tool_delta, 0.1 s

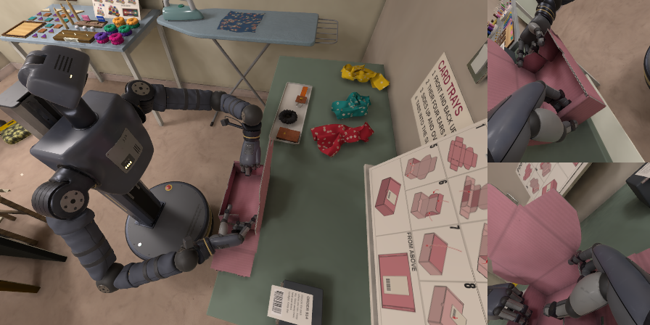R -50 736 285, 38 7 92, 92 -3 -38, 52, tips 25 3 126, 18 96 127, 6 44 70, -9 41 61, -21 40 56. L -23 763 491, 9 99 8, 22 -10 97, 3, tips 15 -42 124, 22 -61 123, 6 -60 122, -10 -44 55, -22 -42 51. Base. Camera 1605, -5 83 56, 100 6 0

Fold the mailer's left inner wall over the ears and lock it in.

R494503502500500501503t490497500i496500500m500500501r500500500l500500500 L501498515499503499497t504465480i499510497m500508497r500500502l500500500 B500500500
